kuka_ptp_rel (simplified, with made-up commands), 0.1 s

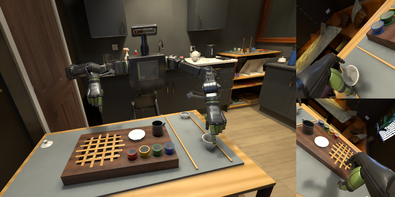R joints 103 84 -91 126 74 -72 44, 424 -338 196, -1 1 -100, 100 1 -1, 38, tips 15 10 125, 15 83 126, 7 44 74, -10 40 66, -21 39 60. L joints 79 29 -77 63 66 -57 21, 678 173 88, 0 1 -100, -96 26 0, 62, tips 15 6 124, 15 -100 126, 6 -43 74, -10 -40 66, -21 -39 60. Torso joints 353. Base. Camera 1191 -202 536, -91 15 -39, 20 98 -7

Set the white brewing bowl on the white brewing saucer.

R: GRIP(38.1)
L: PTP_REL {A1 -0.05, A2 -0.04, A3 0.00, A4 -0.07, A5 -0.03, A6 0.06, A7 -0.01}
L: GRIP(60.6)
L: SET_thumb({thumb_x 0.0, thumb_y -2.5, thumb_z 0.0})
L: SET_index({index_x 0.0, index_y 2.0, index_z 0.0})
